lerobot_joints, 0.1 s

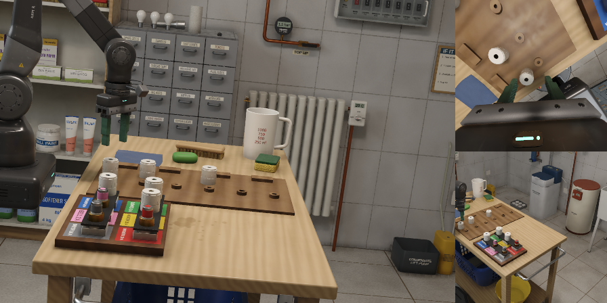R joints -10 15 122 0 43 46, 339 -16 965, 0 0 -100, -58 -81 0, 58. Torso joints 476. Base. Camera 502 -1957 1447, 7 97 -24, 99 -4 10
{"j1.pos": -10.4, "j2.pos": 14.5, "j3.pos": 122.1, "j4.pos": -0.3, "j5.pos": 43.2, "j6.pos": 46.1, "grip.pos": 53, "t1.pos": 475.6, "forward.pos": 0.0, "left.pos": 0.0, "turn_left.pos": 0.0}

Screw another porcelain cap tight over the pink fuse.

{"j1.pos": -15.4, "j2.pos": 17.5, "j3.pos": 124.6, "j4.pos": -0.3, "j5.pos": 37.8, "j6.pos": 40.2, "grip.pos": 53, "t1.pos": 475.6, "forward.pos": 0.0, "left.pos": 0.0, "turn_left.pos": 0.0}
